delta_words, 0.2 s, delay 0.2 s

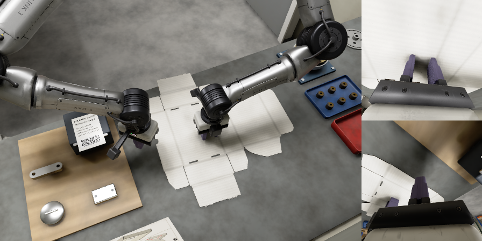R -99 786 409, 0 100 0, -93 0 38, 0. L 108 852 479, 0 100 0, 95 0 30, 30. Base. Camera 866, 2 85 52, 100 -2 0

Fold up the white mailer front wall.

R right 7 down 10 away 4 ccw 18 open 1 L down 4 tipaway 0 close 1 B500500500
